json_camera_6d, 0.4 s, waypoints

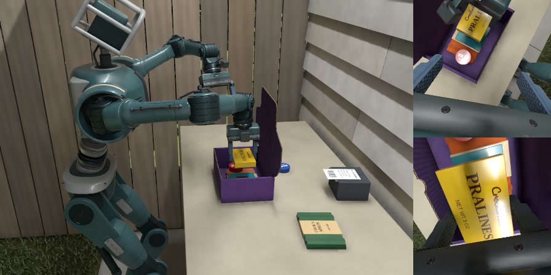R 130 70 1408, 3 92 39, 100 -6 7, 74. L 49 -123 1473, 20 98 -8, -93 16 -32, 110. Base. Camera 1547, -1 -92 -39
{"right": {"position": [0.130, 0.070, 1.408], "rotation": [-0.087, -0.384, 0.919, 0.996, -0.059, 0.070], "gripper": 0.074}, "left": {"position": [0.049, -0.123, 1.473], "rotation": [0.297, -0.132, -0.946, -0.934, 0.164, -0.316], "gripper": 0.110}, "base": [0.000, 0.000, 0.000]}

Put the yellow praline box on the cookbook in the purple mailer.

{"right": {"position": [0.133, 0.107, 1.424], "rotation": [-0.086, -0.383, 0.920, 0.996, -0.059, 0.069], "gripper": 0.069}, "left": {"position": [0.049, -0.123, 1.473], "rotation": [0.297, -0.133, -0.946, -0.934, 0.164, -0.317], "gripper": 0.110}, "base": [0.000, 0.000, 0.000]}
